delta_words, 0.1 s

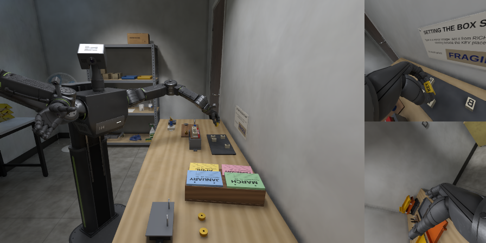R -350 158 538, 77 -2 -64, -59 38 -72, 81, tips 13 -10 103, 18 89 104, 3 90 105, -11 90 102, -24 88 86. L 233 409 1297, 33 94 -13, -49 5 -87, 27, tips 13 -19 105, 20 -58 105, 6 -59 105, -9 -35 48, -18 -34 44. Base. Camera 566, 0 29 96, 100 0 0

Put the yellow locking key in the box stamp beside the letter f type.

R right 0 L left 34 near 17 tipaway 1 cw 13 tipright 1 close 15t501495499i499502500m500501500r500500502l500500501 B500500500
